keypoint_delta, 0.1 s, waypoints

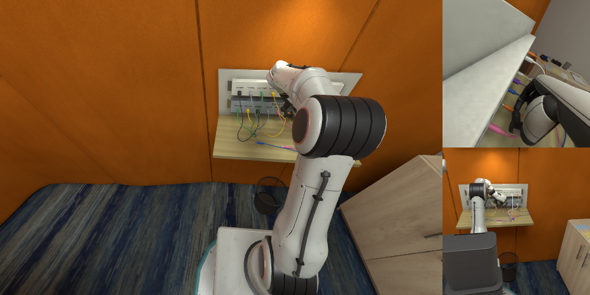R 368 485 650, 2 98 19, 100 0 -8, 0, tips 25 57 154, 26 77 157, 9 64 90, -14 61 80, -31 60 73. Base. Camera 1418, 0 74 67, 100 0 0

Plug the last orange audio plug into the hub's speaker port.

R499499492502495517502495517t501504498i501496498m500500500r500500500l501500500 B500500500
